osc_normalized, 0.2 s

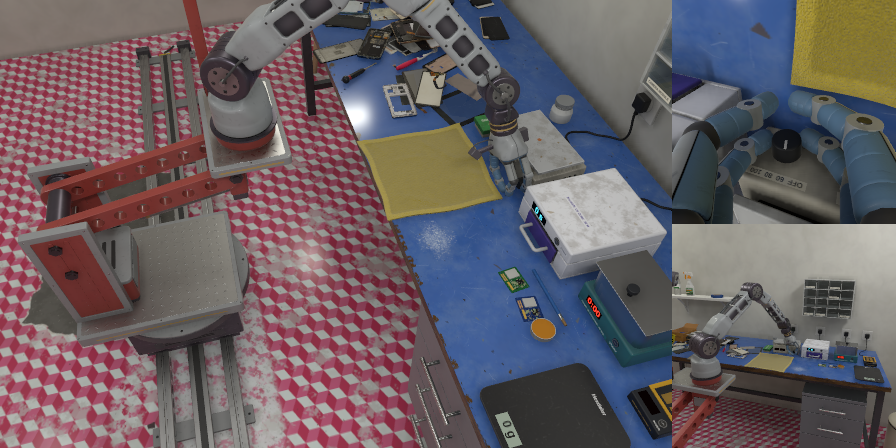R 898 -379 785, 19 -33 -93, -7 94 -34, 7, tips 18 -11 147, 18 12 147, -18 21 149, -18 -17 148. Base. Camera 289 -1199 1784, 13 63 -77, 97 -24 -3

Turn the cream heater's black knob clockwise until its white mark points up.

[-0.002, 0.002, -0.002, 0.100, 0.010, -0.001, 0.89, 0.000, 0.000, 0.000, 0.000, 0.000, 0.000, 0.000, 0.011, 0.004, 0.000, -0.011, 0.004, 0.000, 0.000, 0.000]
